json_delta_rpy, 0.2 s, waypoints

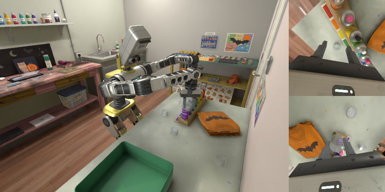R 498 2 162, 1 0 -100, -88 -47 0, 40. L 408 322 161, 1 0 -100, 68 -73 0, 62. Base. Camera 718 -777 632, -51 73 -45, 83 56 -4

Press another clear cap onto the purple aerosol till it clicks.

{"right": {"position": {"x": -20.6, "y": 34.8, "z": 15.0}, "rotation": {"roll": 0.0, "pitch": 0.1, "yaw": 0.0}, "grip": 0.32}, "left": {"position": {"x": -23.3, "y": -33.0, "z": -27.0}, "rotation": {"roll": -0.4, "pitch": 0.3, "yaw": 0.0}}, "base": {"forward": -0.1, "left": 0.0, "turn_left": 0.0}}
